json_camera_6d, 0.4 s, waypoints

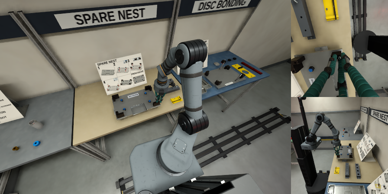R 108 26 844, 0 62 78, 83 44 -35, 18. Base. Head -17 52. Camera 784, 0 -62 -78
{"arm": {"position": [0.108, 0.026, 0.844], "rotation": [0.564, -0.646, 0.514, 0.826, 0.440, -0.353], "gripper": 0.018}, "base": [0.000, 0.000, 0.000], "head": [-0.291, 0.901]}

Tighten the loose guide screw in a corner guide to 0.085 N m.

{"arm": {"position": [0.108, 0.026, 0.845], "rotation": [0.555, -0.652, 0.517, 0.832, 0.433, -0.347], "gripper": 0.019}, "base": [0.000, 0.001, 0.001], "head": [-0.291, 0.901]}
